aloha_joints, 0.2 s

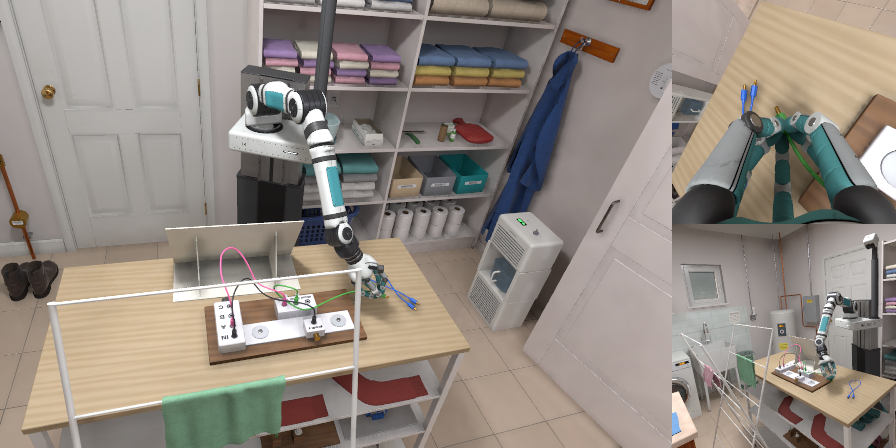R joints -38 67 77 74 31 64, 551 535 91, 2 63 -78, -1 -78 -63, 8, tips 0 -11 145, 11 -3 145, 10 9 145, -9 8 146, -10 -2 145. Torso joints 858. Base. Camera 1650 431 1096, -82 -5 -57, -14 98 12
[-0.657, 1.162, 1.338, 1.286, 0.535, 1.122, 0.05, 0.000, -0.011, 0.145, 0.011, -0.003, 0.145, 0.010, 0.009, 0.145, -0.009, 0.008, 0.146, -0.010, -0.002, 0.145, 0.858, 0.000, 0.000, 0.000]

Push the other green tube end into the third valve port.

[-0.636, 1.087, 1.388, 1.229, 0.567, 1.046, 0.00, 0.000, -0.008, 0.144, 0.007, -0.002, 0.142, 0.004, 0.006, 0.142, -0.004, 0.005, 0.142, -0.005, -0.002, 0.143, 0.858, 0.000, 0.000, 0.000]
